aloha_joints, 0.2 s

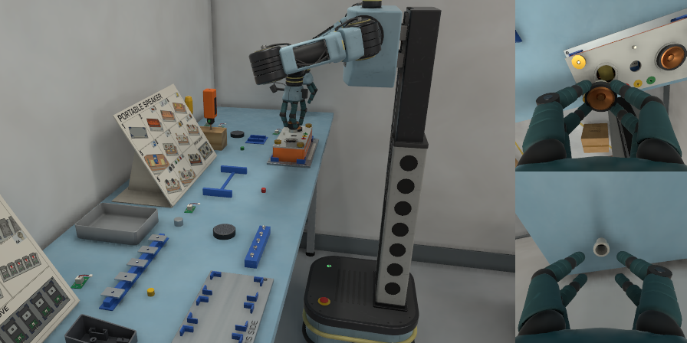R joints 28 99 -62 102 82 -59 20, 323 -549 79, -3 -14 -99, 98 -18 -1, 43, tips 18 -30 131, 19 29 131, -19 29 131, -19 -29 131. L joints 77 31 -97 130 -108 87 -7, 286 49 138, 0 0 -100, -30 -95 0, 23, tips 19 19 130, 19 -20 130, -19 -21 130, -19 20 130. Torso joints 756. Base. Camera 64 1582 597, 21 -90 -39, -98 -22 -1
[1.345, 0.538, -1.697, 2.270, -1.877, 1.513, -0.119, 0.21, 0.019, 0.019, 0.130, 0.019, -0.020, 0.130, -0.019, -0.021, 0.130, -0.019, 0.020, 0.130, 0.496, 1.724, -1.078, 1.775, 1.437, -1.028, 0.350, 0.38, 0.018, -0.030, 0.131, 0.019, 0.029, 0.131, -0.019, 0.029, 0.131, -0.019, -0.029, 0.131, 0.756, 0.000, 0.000, 0.000]

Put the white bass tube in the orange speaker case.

[1.345, 0.526, -1.696, 2.262, -1.874, 1.516, -0.117, 0.07, 0.018, 0.006, 0.126, 0.021, 0.004, 0.120, -0.017, 0.003, 0.120, -0.017, -0.004, 0.120, 0.495, 1.719, -1.080, 1.762, 1.441, -1.026, 0.340, 0.38, 0.019, -0.029, 0.131, 0.019, 0.029, 0.131, -0.019, 0.029, 0.131, -0.019, -0.029, 0.131, 0.756, 0.000, 0.000, 0.000]
